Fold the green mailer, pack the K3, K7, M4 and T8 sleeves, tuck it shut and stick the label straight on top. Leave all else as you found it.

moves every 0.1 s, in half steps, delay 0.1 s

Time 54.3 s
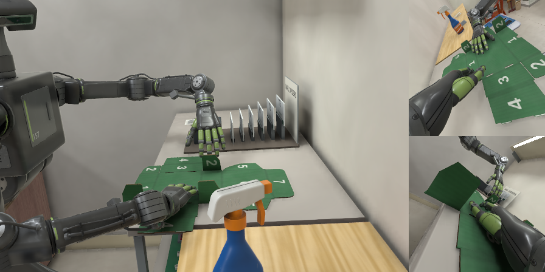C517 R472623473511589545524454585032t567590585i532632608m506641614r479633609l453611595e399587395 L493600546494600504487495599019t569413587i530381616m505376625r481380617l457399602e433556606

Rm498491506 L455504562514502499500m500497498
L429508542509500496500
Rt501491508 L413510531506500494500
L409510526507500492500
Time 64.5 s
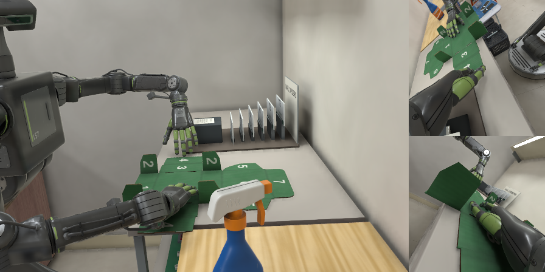C517 R472623473511589545523454586031t566590585i532632608m505641613r479633609l453612595e399587396 L469608583497598520487480597021t569413587i530381616m505372623r481380617l457399602e406553632

hold
hold
Rr500496503 L503500499
Rt501493508r500497502
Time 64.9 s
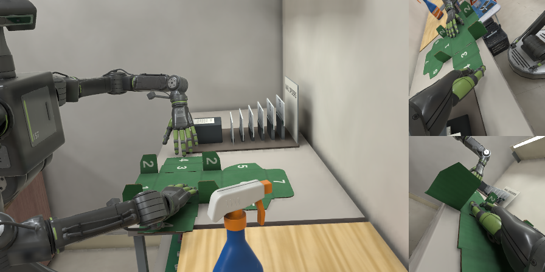C517 R472623473512589545524454585031t566590585i532632608m506641614r479633609l453611595e399587395 L470607582497598520487479597021t569413587i530381616m505372623r481380617l457399602e407553631

L503500495
Rt501492508r500496502 L502500489
Rt502491508r500494503 L502500489m501500499
Rt503491508 L502500489
Rt503491508 L502500489
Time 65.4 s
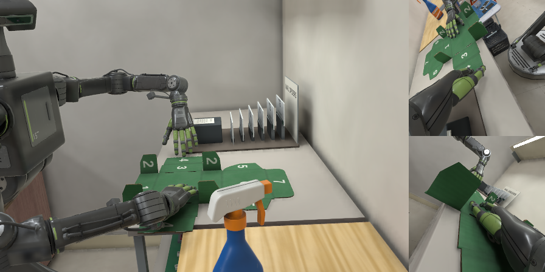C517 R472623473511589545524454585031t566591585i532632608m506641614r479633609l453611595e399587395 L469607581497598521487479597021t569413587i530381616m505373623r481380617l457399602e407553631

Rt503491507 L502500489m500499500
Rt504490507
Lm500496499
Rt503492507 L503502499m500495498
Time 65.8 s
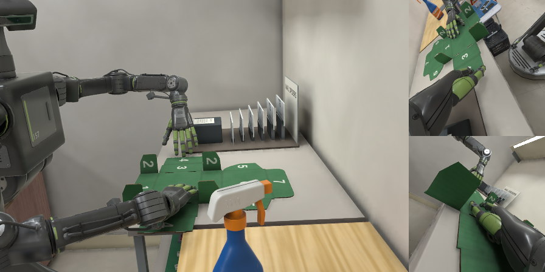C517 R472623474511589545524454585032t566590585i532632608m506641614r479633608l453611595e399587395 L470607579497598520487479597019t569413587i530381616m506376624r481380617l457399602e408553631

Rt503491508r499495504 Lm500494497
Rt503492508 L501502498m500494497
Lm499493497
Rt502492507 Lm499493496
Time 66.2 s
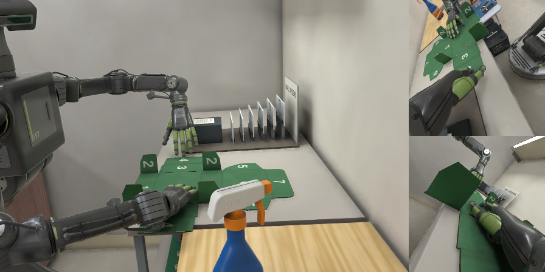C517 R472623473511589545524454585032t566590585i532632608m506641614r479633609l453612595e399587395 L470607580497598520487479597019t569413587i530381616m506376624r481380617l457399602e408553631

Rt503491507m498489508
Rt504490507 L502500497500502500500m500492496
Rt504491507 L500496496498502499500m500492496
Rt503492507 L500492496494502499500m500492495
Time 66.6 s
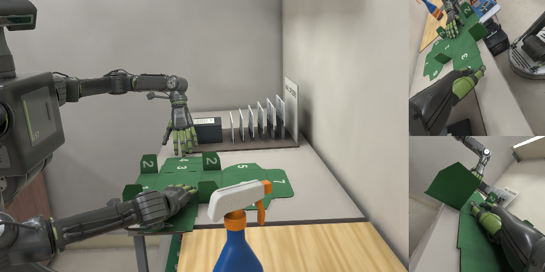C517 R472623474512589545524454585032t566590585i532632608m506641614r479633609l453612595e399587395 L469607580497598520488479597020t569413587i530381616m505375624r481380617l457399602e408553631

Rt503491507r499495504 L501486494491502499500m500491495
Rm497489507 L501482494489500498500
Rt504491507 L501478491487500499500m501490494
L500480488484502500500m501489494
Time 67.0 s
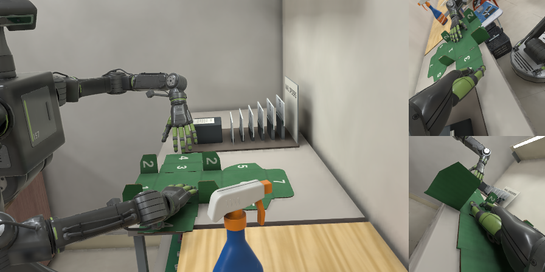C517 R472623474512589545524454585032t566590585i532632608m506641614r479633609l453611595e399587395 L469604580499599514487486598020t569413587i530381616m505375624r481380617l457399602e406553632

Rt503492507 L501482487480502498500
Rt502493507 L500482484474500497500m502487493
L500480477469502498500m502486492
Rt501494507 L499478469469502498500
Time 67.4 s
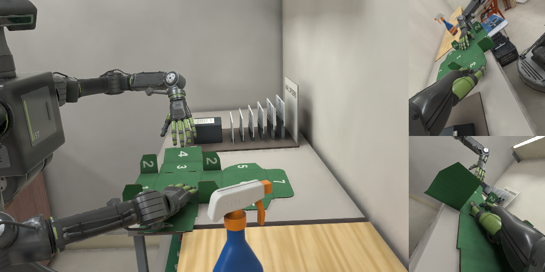C517 R472623474512589545523454585032t566590585i532632608m506641614r479633609l453611595e399587395 L469600577501600498487502599020t569413587i530381616m505375624r481380617l457399602e403553633

L499478462471502497500m501493496
Rt501494507 L497476457471500497500m499506504
Rt499495507 L499478446471500497500m499509505
Rt500494507 L499482435473500498500
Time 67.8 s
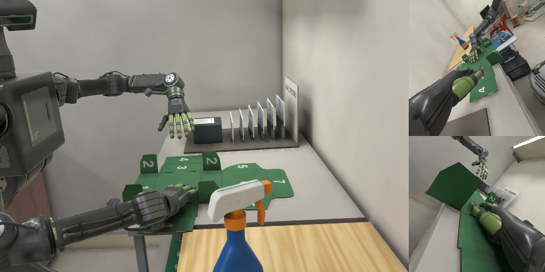C517 R472623473512589545523454585031t566591585i532632608m505641614r479633609l453612595e399587395 L469596569503598479488521597025t569413587i530381616m506365618r481380617l457399602e401555634

Rt501493507 L498488423478500499500e514508492
L498498416482500499500m500501501
Rt502492507r500495503 L497508413485500498500
Rm499489507 L493518417485502498500
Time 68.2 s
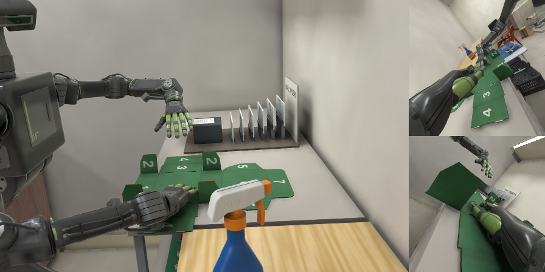C517 R472623473512589545523453585031t565591585i532632608m505641614r478633609l453612595e399588395 L468593553505593463489537592021t569413587i530381616m506372622r481380617l457399602e404557632

L486520427485506498500
L488514449489506498500
Rt501493507i501498501 L495506476
Rr500496504
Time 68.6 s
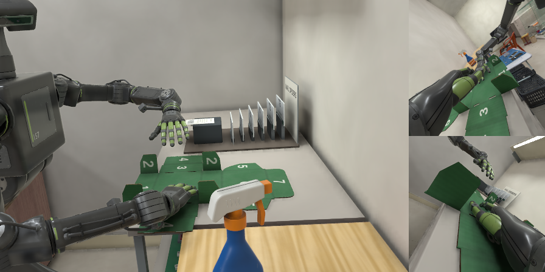C517 R472623474511589545523454585031t566590585i532632608m505641614r479633609l453611595e399587395 L466597537505589454492546588021t569413587i530381616m506372623r481380617l457399602e408563629

Rm499490508
hold
Ri500499501 L505502524504500500500
Rr500495503 L510502563515500502500
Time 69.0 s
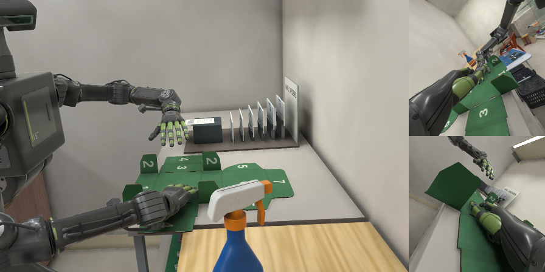C517 R472623473512589545524454585031t566590585i533632608m506642614r479633609l453611595e399587395 L466597537505589454492547588021t569413587i530381616m506372623r481380617l457399602e408563628

Rt500493507 L512502590521498503500e476468521
Rm498489507 L515502599524496502500
Rt501493508 L513504598526498503500
L514504596526498503500
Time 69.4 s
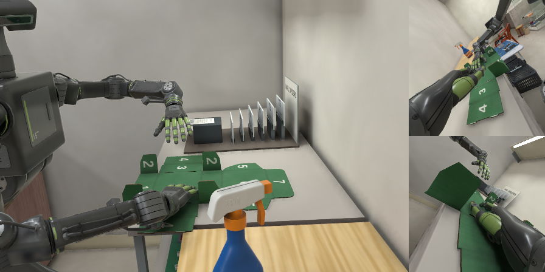C517 R472623473512589545524454585032t565590585i532632608m506641614r479633609l453611595e399587395 L467597557504595468490532594021t569413587i530381616m506372623r481380617l457399602e404558632

L514506587529498503500
L512510572533498503500
L508512551536498505500
Rt502492507 L505512535536498505500
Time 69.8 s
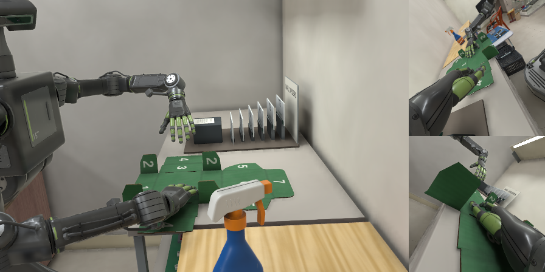C517 R472623473511589545524454585031t566591585i532632608m506641614r479633609l453611595e399587395 L469599575501599490488510599021t569413587i530381616m506372623r481380617l457399602e401555634

L506514526535500504500e518482492
Rt502491507 L506516522535500504500e519486490
Rt502492507r500495504 L506520513530500504500
Rt501493507 L503528499518500501500
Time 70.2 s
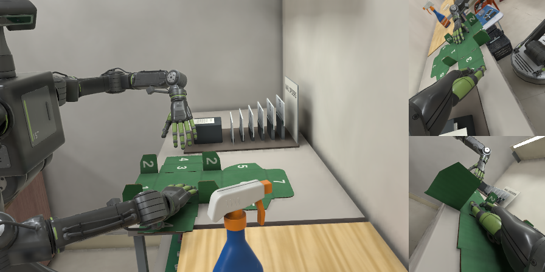C517 R472623474511589545524454585032t566590585i532632608m506641614r479633609l453611595e399587395 L469602582498599515488485598021t569413587i530381616m506372623r481380617l457399602e405552633

Rt502492508 L501526494
L502514497502500501500
hold
Rt501493507
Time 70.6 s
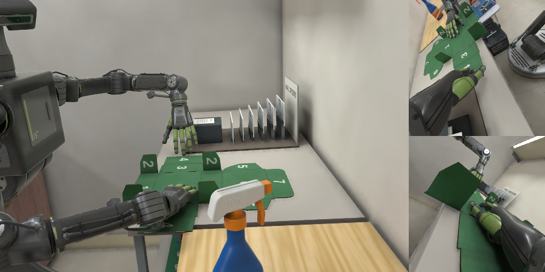C517 R472623473512589545524454585031t566590585i532632608m506641614r479633609l453611595e399587395 L469607582497598521488479597021t569413587i530381616m506372623r481380617l457399602e406553631

Rt500494507m498489507
Ri499499501 L501502498
Rt499494507 L501506498
Rt500494507 L503510499
Rr500494503 L503512499
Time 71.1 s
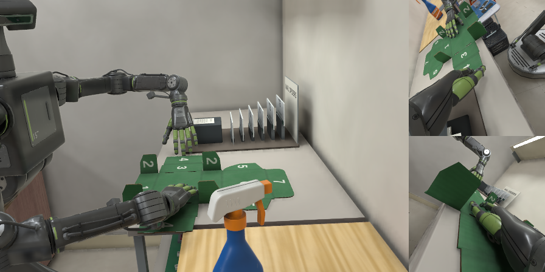C517 R472623473512589545524454585031t565590585i532632608m505641614r479633609l453611595e399587395 L469607582497598521488479597021t569413587i530381616m506372623r481380617l457399602e407553631

Rt499494507 L503500499
Rt500494507
Ri500498501
Rt501493508
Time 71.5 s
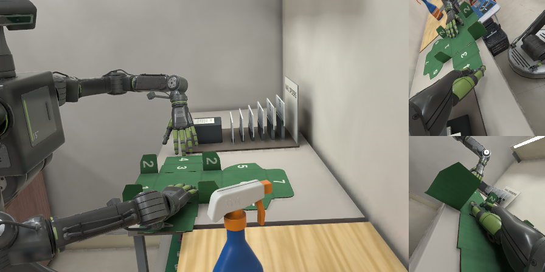C517 R472623474511589545523454585031t566591585i532632608m505641614r479633608l453611595e399587396 L470607582497598520488479597021t569413587i530381616m506372623r481380617l457399602e406553631

Rt500493508
Rt501493508i501499501r500495504
Rt501492507 L501500498
Rm499489508 L500500496m500501500
Rt501492507r501495505 L502500492
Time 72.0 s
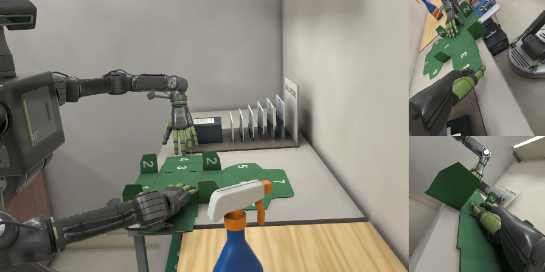C517 R472623474511589545523454585031t566591585i532632608m505641614r479633608l453612595e399587396 L469607582497598521488479597021t569413587i530381616m506372623r481380617l457399602e407553631

L502500489
Rt501493507 L502500489
Rr500495504 L502500489
Rt501494507i500499501 L502500489
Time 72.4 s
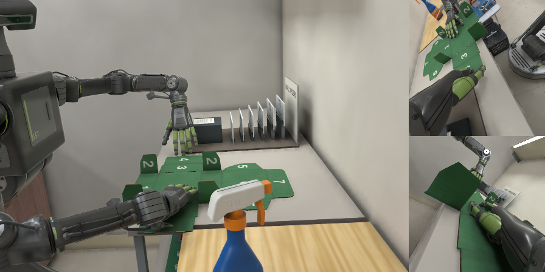C517 R472623474512589545524454585031t565590585i533632608m506641614r479633609l453612595e399587395 L469607580497598521488479597020t569413587i530381616m506374623r481380617l457399602e407553631

Lm500497499
Rt500494507 L501502494
Rt502492507 L503502499m500494497
Rr500494503 Lm500493496
Lm500493496
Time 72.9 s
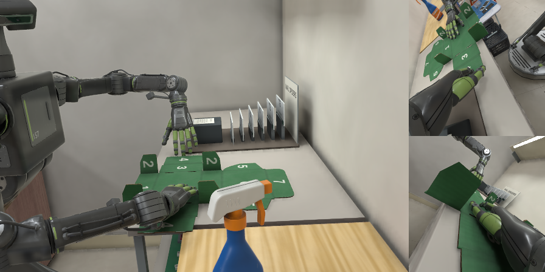C517 R472623473512589545524454585031t565591585i533632608m506641614r479633609l453612595e399587395 L469607580498598520488479597019t569413587i530381616m505377624r481380617l457399602e407553631

Lm500493496
Ri499499501 L502500497m500493496
Lm500492496
Rm498489507r500495504
L503496495497500501500m500492496
L501492494494500499500m499491496
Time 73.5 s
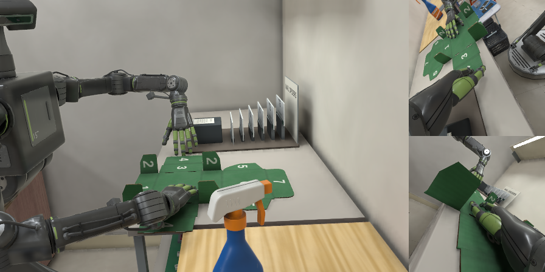C517 R472623474512589545524454585031t566590585i532632608m506641614r479633609l453611595e399587395 L469607580497598521488479597020t569413587i530381616m506375623r481380617l457399602e407553631

Rt501493507 L501486494492500498500m499491495
L502482492489502498500m499490495
Ri500498501 L503480490487502499500
Rr500495504 L502480489484500500500m500490494
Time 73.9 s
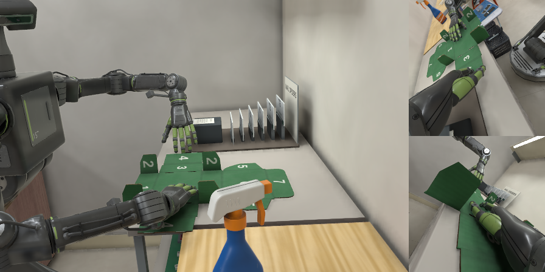C517 R472623474512589545524454585031t565590585i532632608m506641614r479633609l453611595e399587395 L469605580498599516488484598020t569413587i530381616m505375624r481380617l457399602e406553632

L503482488480500498500
Rt500494507 L502482485476500498500
Ri500499501m498490507 L500480479471500497500m499490494
L500478472470500496500
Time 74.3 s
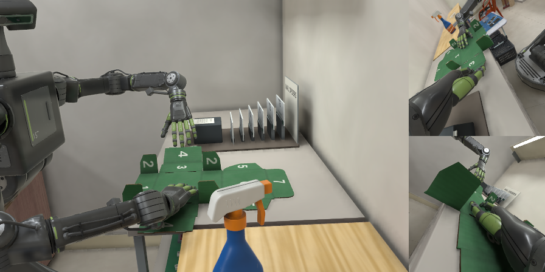C517 R472623474512589545524454585031t565590585i532631608m506641614r479633609l453611595e399587395 L469602578500600504488496599021t569413587i530381616m506373623r481380617l457399602e403554633

Rt499495507 L499476465470500496500
L498476455471502497500m500496497
Rt498495507 L500478444471502497500m500499499
Rt500494507 L500482433473500498500m501501500
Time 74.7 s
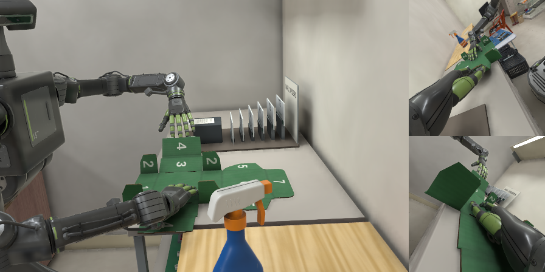C517 R472623473512589545524454585031t565591585i532632608m505641614r479633609l453611595e399587395 L469596570503598480488521597024t569413587i530381616m505366619r481380617l457399602e401555634

L497488422478500499500m501501501e511510493
Rt500493507m499490508 L496498415482500499500m501502502e519512488
Rt501493507 L497508413485500498500m501502502e523518484
L494518418485502498500m500503502e524522482
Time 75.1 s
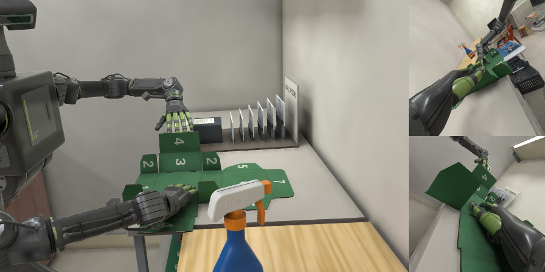C517 R472623473512589545523454585031t565591585i532632608m505641614r479633609l453612595e399587395 L468593553505593463489537592023t569413587i530381616m505368620r481380617l457399602e404558632

Rt500494507m499489507 L487520426487506499500m500503502e523526481
L486516444489506498500m500503502
Rt501493507 L494508471494504499500
L500502493m501502500
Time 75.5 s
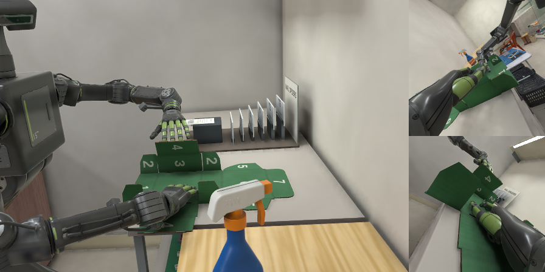C517 R472623473512589545524454585031t565591585i532632608m506641614r479633609l453611595e399587395 L466596538505589454492546588021t569413587i530381616m505372622r481380617l457399602e408563629

hold
hold
hold
Lm500499500
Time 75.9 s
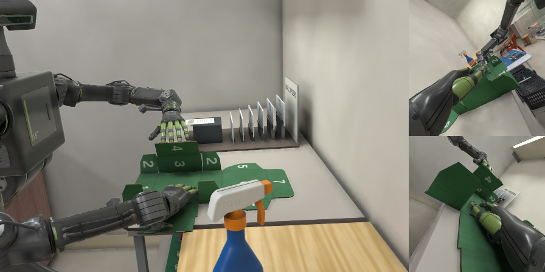C517 R472623473512589545524454585031t565591585i532632608m506641614r479633609l453611595e399587395 L466597537505588453493547588021t569413587i530381616m506373622r481380617l457399602e408564628

Lt504507505i499502501m500500501r500501500
Lt505530520i497505505m500505502r502519505l501505502
Lt487562534i495508506m500513502r506560496l509532503
Lt451584531i495510506m501516502r509574466l519556486
Lt449567516i496509504m501511501r507553447l519552463
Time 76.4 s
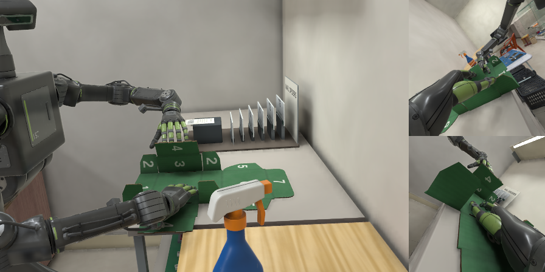C517 R472623473512589545524454585031t565591585i532632608m506641614r479633609l453612595e399587395 L466597537505588453493547588057t566457615i526387621m506382625r485425619l464421606e408564628

Rm499489507 Lt464539502m500508501r503519457l506529460
Lt487517496i499503501m500507500l506506473
Lt492507498r500499494l504500492
Lt494503499m500503500l502499496
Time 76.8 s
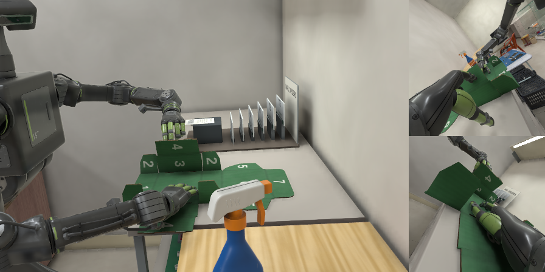C517 R472623474512589545524454585031t565591585i532632608m506641614r479633609l453612595e399587395 L466597537505588453493547588096t521511623i524394624m506394625r490460568l478461563e408564628

R499528495485500503500 L494496499504500500500t495498500i500503501m500502500l501500498
R500516493471498506500 L472484496518504501500t498497501i500504502r500500499
R501506491460496509500 L450472494531506502500l500500499
R502500489456494509500t501494506m499489508 L439466490536508502500
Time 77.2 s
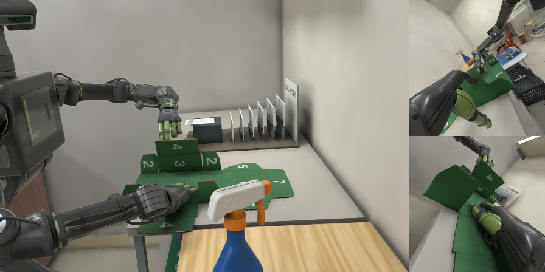C517 R472621473510592538523461589033t565589587i532632608m506642613r479633609l453612595e400585395 L461594537503592461494540592096t515510624i523397625m506397625r490460566l479461560e408561629

R502498489455494511500r500495503 L437468482535506499500i501500500
R502496492454494512500m499488509 L440478456528502495500i501498499m500499500
R501494494453494514500t502501499 L443486428520500493500i500497499e546470469
R502492497453494514500t502503496m499486510 L450492411514498492500e562476453
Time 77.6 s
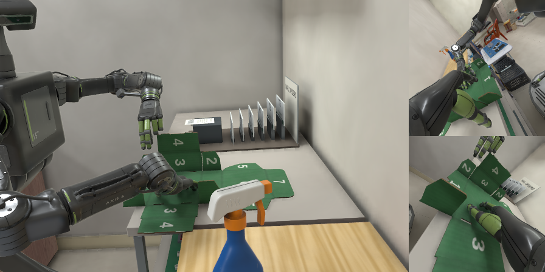C517 R473616471506599515520484597039t566584592i533632608m506643612r479632609l453612595e407577395 L448589530504598483497518598096t515510624i524400626m506397625r490460566l479461560e411553628

R503492499453494514500t502503495m499485510r500497502 L458504409507496488500e562484448
R502492501453496514500m499485510 L461528415500496484500e554508446
R503492502453496514500t501501498i500501499m499485511r499500501 L467544425491498479500e540524454
R504492505453494514500m499485511r499502499 L471566442486502476500e522558466
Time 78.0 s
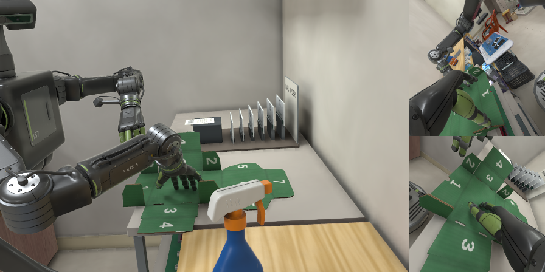C517 R474610470500600491517509598035t569587587i532631609m506643613r479629611l453612595e417570400 L440592511515598487497513599096t515510624i523399626m506396625r490460566l479461560e424550618

R502496504456496512500m498485511r500503498 L478572455483502474500e502584480
R500506500467498509500m498485510r500503498 L487562474480502470500e480586498
L494550490481500468500
R496522495m497485509 L498540499481500468500
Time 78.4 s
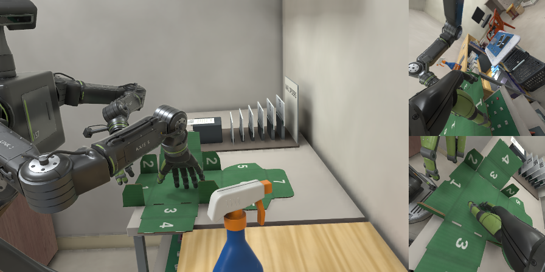C517 R475606471498597475513525596034t569588586i532632608m507641614r479633609l453612595e425564407 L436606502534591476503525597096t515510624i523399626m506396625r490460566l479461560e426565613

L502532504480500467500
L504526505480500467500
L503520506484500472500
L504512505491500483500
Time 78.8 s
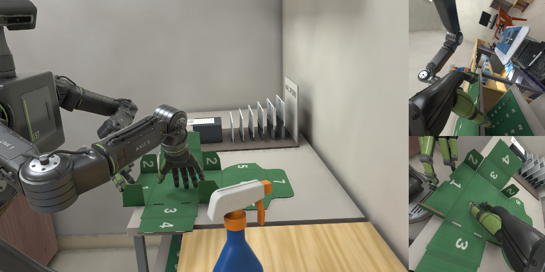C517 R475606471498597475513525596034t569588586i532632608m506641614r479633609l453612595e425565407 L436612502553576464510537592096t515510624i523399626m506396625r490460566l479461560e414580617

hold
Rm497486509
hold
Rm497486509 L503498499
L509492501
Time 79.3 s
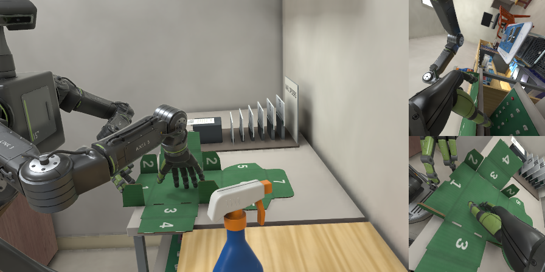C517 R475606471498597475513525596034t569588586i532632608m506641614r479633609l453612595e425565407 L437613503557573462512539591096t515510624i523399626m506396625r490460566l479461560e409583619

L516486500501498503500
Rm497487509 L516480500500492512500
L514478499501486519500
L514480499501484519500
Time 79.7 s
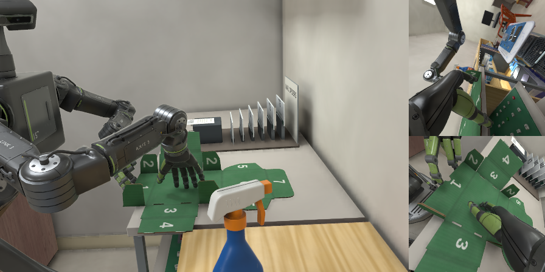C517 R475606471498597475513525596034t569588586i532632608m506641614r479633609l453612595e425565407 L439610503555575463508539592096t516510624i523399626m506396625r490460566l479461560e412581618

L513482498502486517500
L512484500502488517500t496500500
L514484499501490514500
L516484500503490515500t495499500
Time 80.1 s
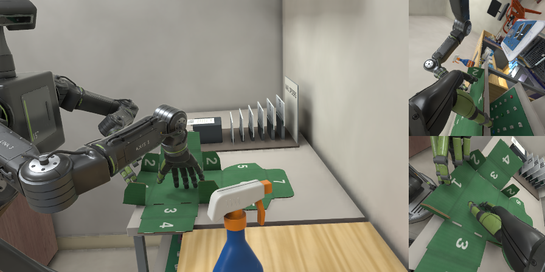C517 R475606471498597475513525596034t569588586i532632608m506641614r479633609l453612595e425565407 L441607503548582469492539592096t518511624i523399626m506396625r490460566l479461560e415580616

L516484500504488516500t493498500
L518484501504488516500t492497500
L519486499504488516500
L522486501504488516500t491497500e525474489
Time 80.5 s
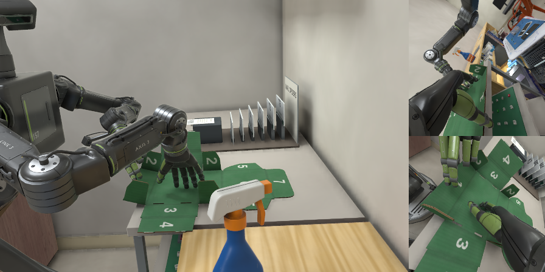C517 R475606471498597475513525596034t569588586i532632608m506641614r479633609l453612595e425564407 L443604503540588474480536591096t519511623i523399626m506396625r490460566l479461560e419578613

L525486501504488516500
L525486501506488517500t490497500
Rm498486510 L524488502506488517500
L522492501508488514500t490497500
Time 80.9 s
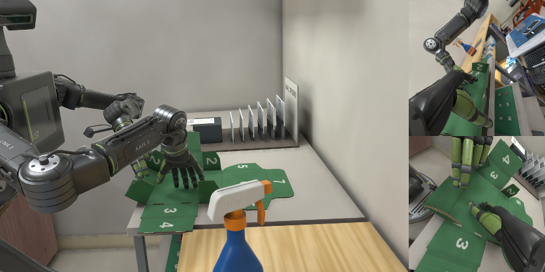C517 R475606471498597475513525596034t569588586i532632608m505642614r479633609l453612595e425564407 L447602503530593480466530589096t517511623i523399626m506396625r490460566l479461560e424574610

L521496500511488513500
Rm498485509 L521496500512488511500
L521498503512488511500
L521498503512490511500t492497499
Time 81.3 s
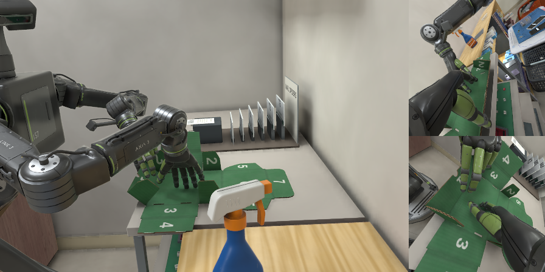C517 R475606471498597475513525596034t569588586i532632608m506641614r479633609l453612595e425564407 L450601503522597488455521587096t515510624i523399626m506396625r490460566l479461560e429571606

L521498503512490511500
L522498501512488511500t492497499
L521498503511488513500
L521500503511490513500
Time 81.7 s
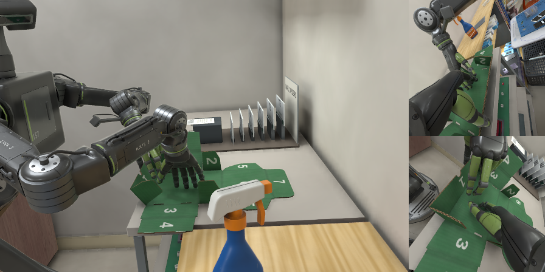C517 R475606471498597475513525596034t569588586i532632608m506641614r479633609l453612595e425564407 L453601504513599497445510583096t513508623i523398626m506396625r490460566l479461560e433568601

L520500505511490513500t495497500
L520500505511488513500t495497500
L520502505511488513500t496497500
L519502504511490513500
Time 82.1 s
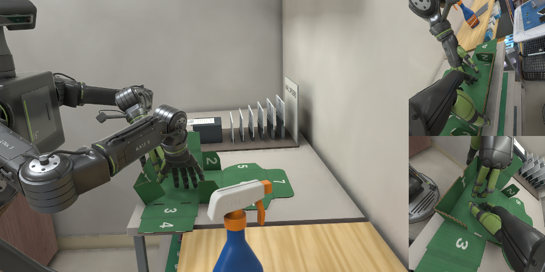C517 R475606471498597475513525596034t569588586i532632608m506641614r479633609l453612595e425564407 L456601505503600505438498578095t514507623i523398626m506396625r490460566l479461560e436565597

L520502505511490513500
L521502503511490513500t496498500
L521504503512488516500
L525506505513486521500t496499500
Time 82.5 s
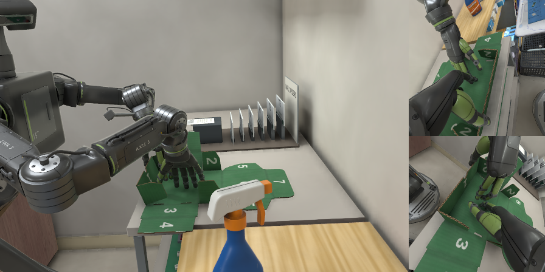C517 R475606471498597475513525596034t569588586i532632608m506641614r479633609l453612595e425564407 L459601505493599512432486572094t514506624i523398626m506396625r490460566l479461560e439563592

L528508507515482525500
L528508507515482525500
R497522494m497486510 L524506507513486521500t496498500
L516504505
